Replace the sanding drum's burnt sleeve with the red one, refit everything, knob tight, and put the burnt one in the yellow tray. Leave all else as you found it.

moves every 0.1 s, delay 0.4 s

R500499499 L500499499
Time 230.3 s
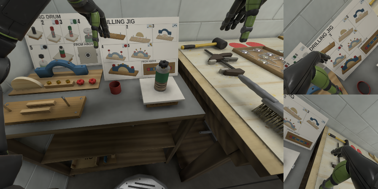C545 R570523342499600501512499599096t515488623i521606624m504606625r487607622l472604602e611517271 L461537365501600500488500401096t515512623i521394624m504394625r487393622l472396602e406531305 E507545

hold
Ri501500500r500489501l500498501
Ri502500500m501500500r500458494l502476507
Rm502500500r502437467l506446496
Rm502500500r503451448l507440468
Ri501500500l505464455
Rl501490466
Rl500501485
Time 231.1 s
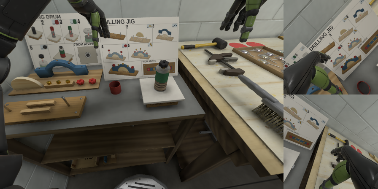C545 R570523342499600500512500599096t515488623i523605624m505606625r488560612l474574609e611517271 L461537365501600499488499401096t515512623i521394624m504394625r487393622l472396602e406531305 E507545

Rt500501500i500499500m500499500r500501495
R495501499500503500500t500512501i500492501m500488500l500501497 L495499493500499500500
R487503499500506500500i500492501 L488499485500497500500
R477505498500510500500t500507501i500493501m500495500 L480499476501495500500
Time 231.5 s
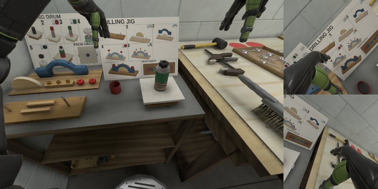C545 R570523342499600500512500599096t515488623i524605624m506606625r490539570l478538562e611517271 L461537365501600499488500401096t515512623i521394624m504394625r487393622l472396602e406531305 E507545

R471507498500514500500t500502500i500498500m500499500 L475500469500493500500
R468509499500516499500i500497500m500499500 L472500465500492500500
R468510499500516499500e476483510 L472500465500492500500e474502477
R468510499500515500500i500499500e473477504 L472500465500493500500e473498472
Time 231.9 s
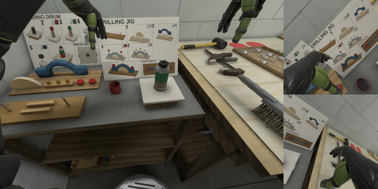C545 R565525341499600500520500598082t515499624i524597626m506596625r490540566l478539559e609516273 L456537360500600500492500400096t515512623i521394624m504394625r487393622l472396602e401533301 E507545

R469508499501515500500e471477503 L472500465499493500500e475499471
R469509499500516500500e467479505 L472499465499492500500e478501472
R469509500500516500500e464479504 L473499466500492500500e479501471
R470509500500516500500e461479502 L478500471500494500500e483502475
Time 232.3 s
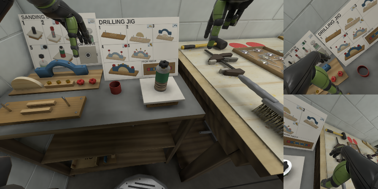C545 R551530342500600500543500590080t515500624i524594626m506595625r490540566l478539559e599509277 L444538345500600501503501400096t515512623i521394624m504394625r487393622l472396602e390534291 E507545

R470509499500516500500e460483503 L484500478499496501500
R470509499500516500500e458486503 L491499486499497501500
R471509499500515500500e459492505 L497498494
R475507499501513500500e465498507
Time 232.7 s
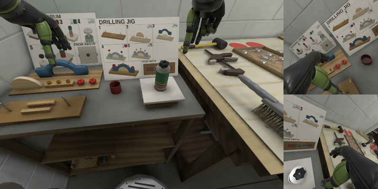C545 R537534342500600500563500578080t515500624i524594626m506595625r490540566l478539559e584500278 L433538332501600501514501401096t515512623i521394624m504394625r487393622l472396602e381535279 E507545

R481506500500510500500e474502507
R489503500500506501500
hold
L502499499
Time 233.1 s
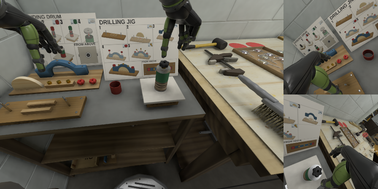C545 R525538342500600500579499562080t515500624i524594626m506595625r490540566l478539559e567496281 L430538328500600500517500401096t515512623i521394624m504394625r487393622l472396602e380535277 E507545

R501499498
hold
hold
hold
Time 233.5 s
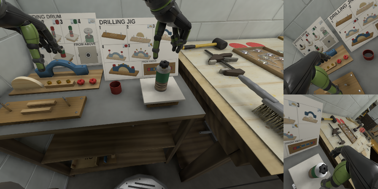C545 R522539342500600500582500557080t515500624i524594626m506595625r490540566l478539559e563496282 L430538328500600500517500401096t515512623i521394624m504394625r487393622l472396602e380535277 E507545

R502498498 L501498498
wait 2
L501498499
hold
R501502499t500508500i500494500m500493500
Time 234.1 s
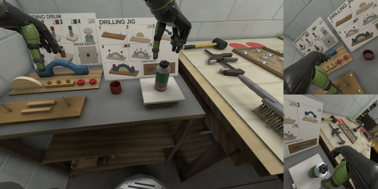C545 R522539342500600500582500558080t515500624i524594626m506595625r490540566l478539559e564496282 L430538328500600500517500401096t515512623i521394624m504394625r487393622l472396602e380535277 E507545

R500511498t500512500i500489500m500488500
R500520498500501500500t500512500i500489500m500488500
R501523498t500511500i500489500m500488500
R501519499500501500500t500511500i500489500m500488500
R501510499t500510500i500488500m500488500
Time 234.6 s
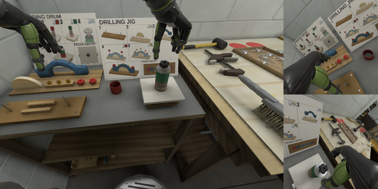C545 R522541341500600500582500558067t515507624i524588626m506588625r490540566l478539559e564497282 L430538328500600500517500401096t515512623i521394624m504394625r487393622l472396602e380535277 E507545

Rt500509500i500488500m500488500
Rt500509500i500487500m500488500
Ri500497500m500499500
Rt501514496i499493497m500494496r500500499l501500499
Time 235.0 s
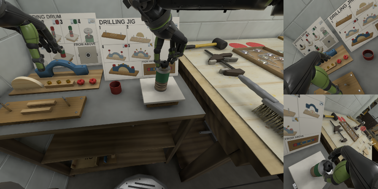C545 R522549341500600500583500556038t515520624i524573626m506572626r490540566l478539559e565499284 L430538328500600500517500401096t515512623i521394624m504394625r487393622l472396602e380535277 E507545

Rt503528490i498486495m500487493r500500497l501500497
R501499499500499500500t504537484i497480492m499481491
R501499499500493500500t504535485i497480493r500500497l501500497
R501499499500486500500t505537485i497478493m499480492r500500497
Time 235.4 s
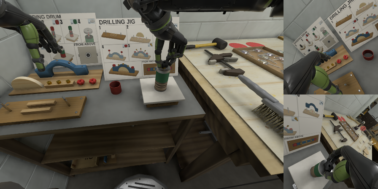C545 R522549341500600500583500556029t515524625i524568626m506568626r490540566l479539559e565499284 L430538328500600500517500401096t515512623i521394624m504394625r487393622l472396602e380535277 E507545

R501498499500480500500t504529490i498482495m501485495r500500497l500500498
R501499499500474500500t503526491i498483495m501487495r500500497l500500498
R500499499500465501500r500500497l500500498
R500500499500457501500r500501497l500501498e539510494
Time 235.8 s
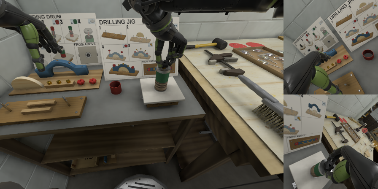C545 R522549341500600500576500565025t515526624i524568625m505565625r490540562l479539556e568499284 L430538328500600500517500401096t515512623i521394624m504394625r487393622l472396602e380535277 E507545

R499500499500454501500t503530489i497481494m500485494l500501498
R499500498500454500500t503534487i496480493m500483493
R499500498499454500500t504537484i496478492m499481491r499501499l500501499
R499500497499453501500
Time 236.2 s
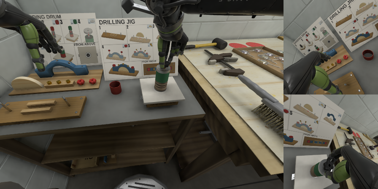C545 R522549341500600500536500593026t516525624i525567626m506566625r491540558l479540553e581501282 L430538328500600500517500401096t515512623i521394624m504394625r487393622l472396602e380535277 E507545

R499500497499453501500r500501499l500501499
R499500497500458501500r500502499e515526507
R499500497500474501500
hold
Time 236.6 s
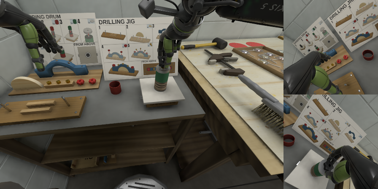C545 R522549341501600500468500595025t515526624i524567626m505565625r490541557l478541551e596512282 L430538328500600500517500401096t515512623i521394624m504394625r487393622l472396602e379535277 E507545

hold
R499500499t505535486m501482492
R497500510499503500500t502518495i498489497m501491497
R496501522499506500500t500500499i500501500m499500500
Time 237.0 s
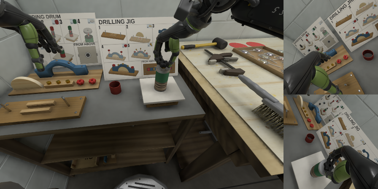C545 R522549342500600502434499575025t514526624i524567626m505565625r490543556l478542551e600519283 L430538328500600500517500401096t515512623i521394624m504394625r487393622l472396602e379535277 E507545

R496501526499508500500t500501499i500505500m499505500
R496502523499508500500t499505499i501510501m499510502
R492501515500508500500t503499500i500512501m500513501r500498502l500499502
R489500507500508500500t505499500i500508500m501510500r500497504l500499503
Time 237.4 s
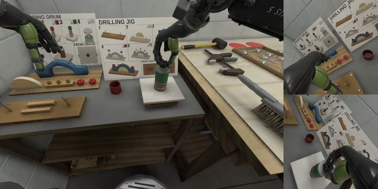C544 R521548346500600501436499577030t515517625i523563624m505560623r490543556l478542551e598520287 L430537328500600500517500401096t515512623i521394624m504394625r487393622l472396602e379535278 E507545

R488499500500508500500t506499500r500498506l501497504
R488499495500508500500t508501501m501502500l501499505
R489499489500508500500t511500501
R490500485499509500500t513497501r500500502l500500503
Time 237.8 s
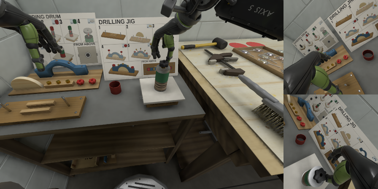C545 R519549352500600500445499583046t510515624i524577626m505575625r490541558l478541552e593518288 L430538328500600500517500401096t515512623i521394624m504394625r487393622l472396602e379535276 E507545

R496501483499509500500t514491501r500500502
R503502483499509499500t511485502r500500502l500500502
R512502488500509500500t504484502r500500502e506492491
R516501494500508500500t499487501r500500502
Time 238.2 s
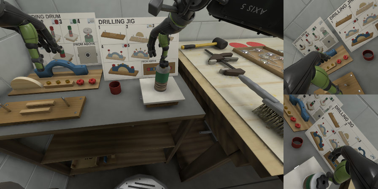C545 R515548350499600501454499589034t512528622i524577625m506577625r490540563l479539557e590515287 L430538328500600500517500401096t515512623i521394624m504394625r487393622l472396602e379535276 E507545

R517500499499507500500
R517500503499508500500t493496500
R515499506500508500500t491500500
R513499509500507499500t489504500
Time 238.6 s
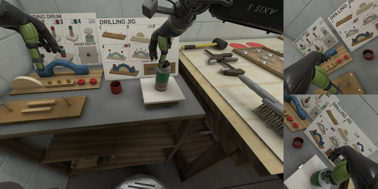C544 R517549346500600501464499593049t526513624i524577625m506577625r490540566l478539559e593512285 L430538328500600500517500401096t515512623i521394624m504394625r487393622l472396602e380535277 E507545

R509499512500507499500t492508500
R503499514500508500500t491513500
R496500512500508500500t495515500
R491500509500508500500t499516500
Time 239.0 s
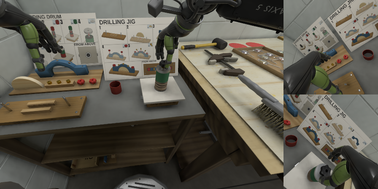C544 R523549348500600500474500596059t521503624i524577625m506577625r490540566l478539559e594512284 L430538328500600500517500401096t515512623i521394624m504394625r487393622l472396602e380535277 E507545

R488499504500508500500t505513500
R486499498500508500500t509510500
R487499492500508500500t511504501
R491500487500508500500t511497501
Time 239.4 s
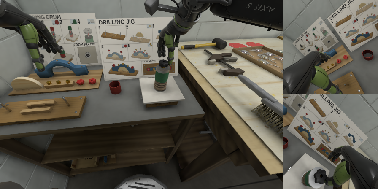C545 R522549353500600500484500599049t506514624i524577625m506577625r490540566l478539559e589511285 L430538328500600500517500401096t515512623i521394624m504394625r487393622l472396602e379535277 E507545

R497501485500508500500t510490502
R502501484500507500500t507484503
R509501486499508500500t502480503
R515501489499508499500t496479502
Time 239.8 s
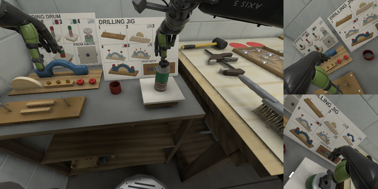C545 R518548351500600501495499600030t514533622i524577625m506577625r490540566l478539559e585508285 L430538328500600500517500401096t515512623i521394624m504394625r487393622l472396602e380535276 E507545

R519501494500508499500t494483501
R521501499500508500500t489488500
R518501504500507500500t487497500
R514500508500507499500t490503500
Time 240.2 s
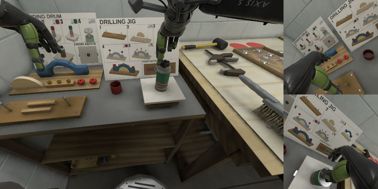C545 R520548347500600500505500600044t528518624i524577625m506577625r490540566l478539559e587506283 L431538328500600500517500401096t515512623i521394624m504394625r487393622l472396602e380535277 E507545

R508499511500508499500t492508500e492496501
R501499511500507500500t495510500
R495499510500507500500t499511500
R493499508500508500500t504512500 L501499499
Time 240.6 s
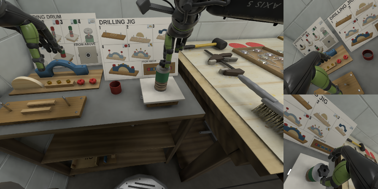C544 R527549348500600501515499599058t515504624i524577625m506577625r490540566l478539559e588506282 L430538328500600500517500401096t515512623i521394624m504394625r487393622l472396602e380535277 E507545

R489499504500508500500t509511501
R486499500500507500500t512508501
R485500494500507500500t514503501
R488500488500508500500t514495502
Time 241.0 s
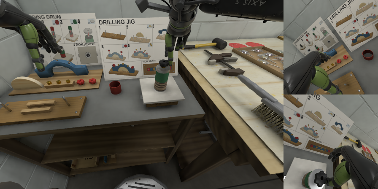C544 R526549352500600500526500597050t503513623i524577625m506577625r490540566l478539559e583505284 L430538328500600500517500401096t515512623i521394624m504394625r487393622l472396602e379535277 E507545

R493501484500508500500t513488502
R500502482500508500500t508482503
R508502483500507500500t501479503
R515500486500507500500t497481502
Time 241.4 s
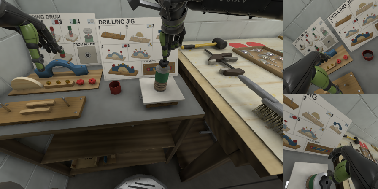C545 R522548351500600500535500594029t515533622i524577625m506577625r490540566l478539559e578503284 L430538328500600500517500401096t515512623i521394624m504394625r487393622l472396602e379535276 E507545

R518500491500507499500t494486501
R519500495500508499500t491494500
R516500500500507500500t490501500
R513500505500507500500t490508500
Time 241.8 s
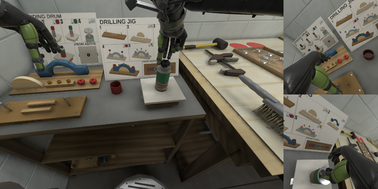C545 R524548346499600501545500589050t529513624i524577625m506577625r490540566l478539559e579501282 L431538328500600500517500401096t515512623i521394624m504394625r487393622l472396602e380535277 E507545

R509500510499508500500t490513500
R505499512500508500500t492517500
R499499513500507500500t498518500
R493500511500508500500t505518500
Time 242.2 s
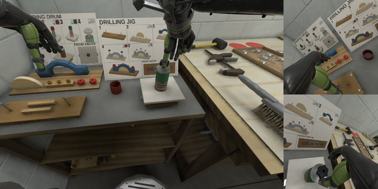C544 R529548346500600501554500584062t518500624i524577625m506577625r490540566l478539559e581501282 L431538328500600500517500401096t515512623i521394624m504394625r487393622l472396602e380535277 E507545

R488500506500508500500t509512500
R486500500500508500500t511505501
R487501494500507499500t511497502
R489501489500507499500t511490502
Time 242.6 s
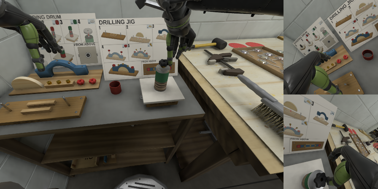C544 R529548350500600500562500578043t503519623i524577625m506577625r490540566l478539559e575502285 L430538328500600500517500401096t515512623i521394624m504394625r487393622l472396602e379535277 E507545

R493501485500508500500t508484503
R498502482500507500500t504478503
R504502480500507500500t497474504
R510502481499507500500t491472503
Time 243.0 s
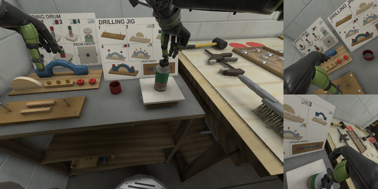C545 R525548350500600500570500571027t517536621i524577625m506577625r490540566l478539559e569501285 L430538328500600500517500401096t515512623i521394624m504394625r487393622l472396602e379535277 E507545

R515501484499507499500t486476502e505495494
R518501490499507499500t484489500
R516500499500507500500t487500500
R512500505500507500500t491505500
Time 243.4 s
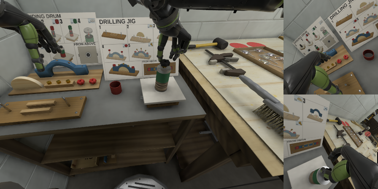C545 R526548344499600501578500563050t531513624i524577625m506577625r490540566l478539559e571499283 L430538328500600500517500401096t515512623i521394624m504394625r487393622l472396602e380535276 E507545

R506500509500507499500t494508500
R502499510500506499500t499510500
R498499511500507500500t504510501
R494500510500508500500t510510501
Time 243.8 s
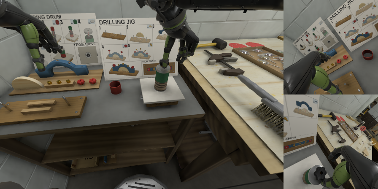C544 R532548343499600501584500554059t511503624i524577625m506577625r490540566l478539559e572499283 L430538328500600500517500401096t515512623i521394624m504394625r487393622l472396602e380535277 E507545

R489501508500508500500t513508501
R486502504501507500500t519504502
R484502497500507500500
R486502490500507500500t513487503
